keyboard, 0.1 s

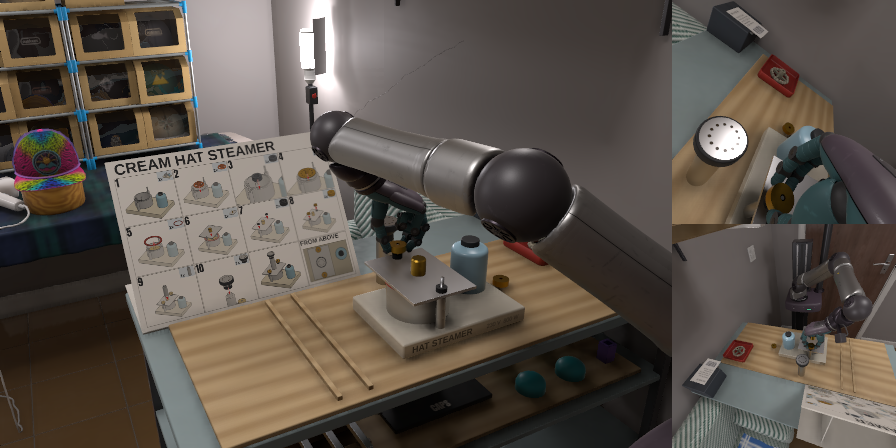R 93 458 957, -1 100 1, 94 0 34, 21, tips 14 29 124, 24 63 125, 6 66 125, -10 42 56, -22 42 51. Base. Camera 586, -1 40 92, 100 2 0

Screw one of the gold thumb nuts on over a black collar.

> x15
